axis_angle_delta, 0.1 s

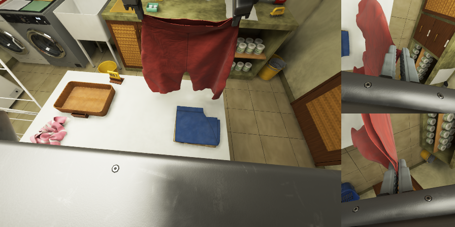R 672 -195 560, 41 -23 -88, 91 5 42, 4. L 675 171 569, 42 0 -91, 91 -1 42, 9. Base. Head 5 62. Camera 115 6 816, 47 4 -88, 9 -100 0

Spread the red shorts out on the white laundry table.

right position: 0.0 0.0 0.1; rotation: -0.86 -0.43 -0.27 0.1; gripper: 0.5
left position: 0.0 0.0 0.1; rotation: 0.90 -0.30 0.31 0.1; gripper: 0.5
base: 0.0 0.0 0.0
head: -0.1 0.0
